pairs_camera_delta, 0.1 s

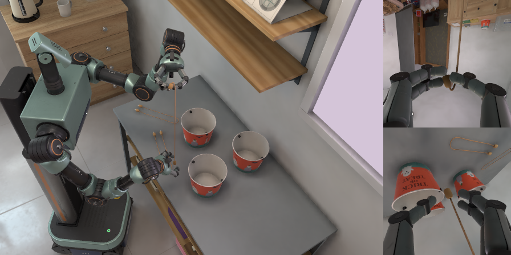R -81 159 1623, 37 0 93, -55 -80 22, 38, tips 0 -28 146, 12 27 146, -12 27 146. L -74 -136 1289, -2 87 -49, 100 4 3, 6, tips 0 13 130, 12 -8 130, -12 -13 131. Base. Camera 1576, 4 -63 -77

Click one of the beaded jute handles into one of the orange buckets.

R: position x=+0 y=+0 z=+0 grip=+1 thumb thumb_x=+0 thumb_y=+0 thumb_z=+0 index index_x=+0 index_y=+0 index_z=+0 middle middle_x=+0 middle_y=+1 middle_z=+0 | L: position x=+0 y=+0 z=+0 grip=-6 thumb thumb_x=+0 thumb_y=-2 thumb_z=-1 index index_x=+0 index_y=+0 index_z=+0 middle middle_x=+0 middle_y=+3 middle_z=-1 | base forward=+0 left=+0 turn_left=+0.0
